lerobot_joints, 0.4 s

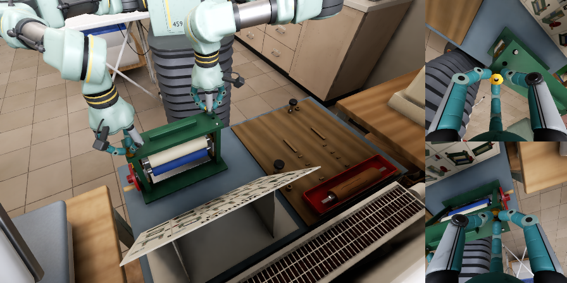R joints 100 32 -100 83 -114 105 -43, 567 -197 957, -1 0 -100, -52 -86 0, 11, tips 0 -14 144, 12 6 144, -11 8 145. L joints 100 18 -98 107 -112 99 54, 434 24 945, 0 0 -100, 100 -6 0, 19, tips 0 17 145, 14 -9 145, -15 -10 145. Torso joints 332. Base. Camera 938 -23 1369, -66 7 -75, 13 99 -2
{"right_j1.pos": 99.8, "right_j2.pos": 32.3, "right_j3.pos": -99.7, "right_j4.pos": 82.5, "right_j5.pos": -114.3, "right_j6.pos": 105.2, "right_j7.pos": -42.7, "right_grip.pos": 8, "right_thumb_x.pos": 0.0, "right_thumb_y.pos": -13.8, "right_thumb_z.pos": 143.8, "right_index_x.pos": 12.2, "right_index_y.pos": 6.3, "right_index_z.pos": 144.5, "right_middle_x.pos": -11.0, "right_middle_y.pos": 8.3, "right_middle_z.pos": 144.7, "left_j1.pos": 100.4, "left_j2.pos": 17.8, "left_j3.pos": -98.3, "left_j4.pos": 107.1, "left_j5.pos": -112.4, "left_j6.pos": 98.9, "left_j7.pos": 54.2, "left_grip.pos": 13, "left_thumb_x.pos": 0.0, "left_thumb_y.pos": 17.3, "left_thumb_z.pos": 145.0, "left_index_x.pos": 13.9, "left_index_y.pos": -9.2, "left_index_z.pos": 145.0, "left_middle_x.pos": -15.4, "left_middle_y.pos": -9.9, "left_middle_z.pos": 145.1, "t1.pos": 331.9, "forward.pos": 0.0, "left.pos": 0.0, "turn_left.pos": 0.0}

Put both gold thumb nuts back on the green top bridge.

{"right_j1.pos": 95.1, "right_j2.pos": 32.6, "right_j3.pos": -92.1, "right_j4.pos": 82.3, "right_j5.pos": -121.7, "right_j6.pos": 111.1, "right_j7.pos": 14.2, "right_grip.pos": 0, "right_thumb_x.pos": 0.0, "right_thumb_y.pos": -4.0, "right_thumb_z.pos": 138.9, "right_index_x.pos": -3.9, "right_index_y.pos": -2.4, "right_index_z.pos": 134.6, "right_middle_x.pos": 3.9, "right_middle_y.pos": -2.3, "right_middle_z.pos": 134.7, "left_j1.pos": 104.4, "left_j2.pos": 17.0, "left_j3.pos": -103.6, "left_j4.pos": 107.4, "left_j5.pos": -107.2, "left_j6.pos": 92.3, "left_j7.pos": -2.8, "left_grip.pos": 3, "left_thumb_x.pos": 0.0, "left_thumb_y.pos": 5.6, "left_thumb_z.pos": 139.6, "left_index_x.pos": -3.6, "left_index_y.pos": -1.5, "left_index_z.pos": 135.6, "left_middle_x.pos": 3.9, "left_middle_y.pos": -1.1, "left_middle_z.pos": 134.2, "t1.pos": 330.6, "forward.pos": 0.0, "left.pos": 0.0, "turn_left.pos": 0.0}
